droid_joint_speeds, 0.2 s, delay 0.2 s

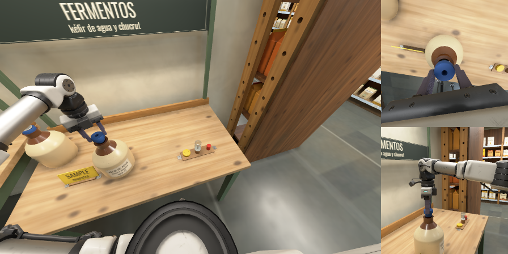R joints -87 104 84 95 76 94 137, 653 321 258, 0 0 -100, 55 -84 0, 47. Torso joints 616. Base. Camera 250 -12 669, 69 -10 -72, -15 -99 0

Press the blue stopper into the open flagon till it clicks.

[0.00, -0.07, 0.08, 0.03, 0.08, -0.07, -0.01, 0.68, 0.000, 0.000, 0.000, 0.00]
